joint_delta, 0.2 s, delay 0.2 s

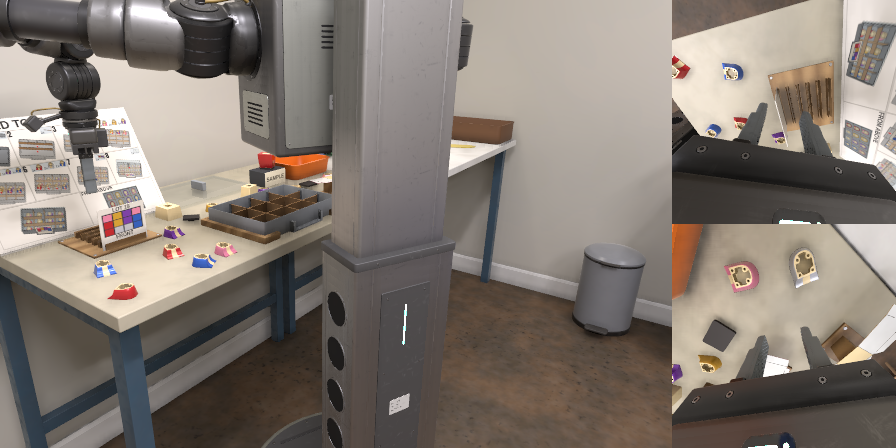R joints 95 33 -121 79 -63 9 -26, 587 -333 68, 0 0 -100, -29 -96 0, 46. L joints 113 73 -119 133 -80 0 58, 350 435 152, 0 0 -100, 100 -1 0, 46. Torso joints 753. Base. Camera -782 494 425, 82 -47 -33, -50 -87 1

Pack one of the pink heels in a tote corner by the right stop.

R467480557427457495742500
